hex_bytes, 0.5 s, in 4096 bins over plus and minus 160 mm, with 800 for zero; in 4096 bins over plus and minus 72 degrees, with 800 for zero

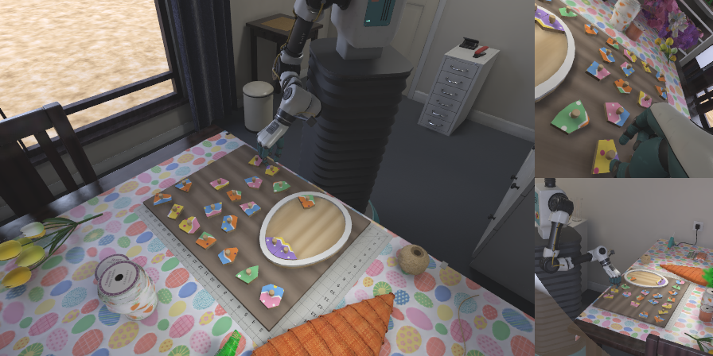R 16 659 812, 0 100 0, -82 0 -58, 11, tips 15 28 125, 15 66 126, 7 43 74, -10 40 66, -22 39 59. Base. Camera 723, 0 67 74, 100 0 0

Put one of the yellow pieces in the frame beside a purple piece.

80E805811800800800E17800800800800800800800800800800800800800800800800800800
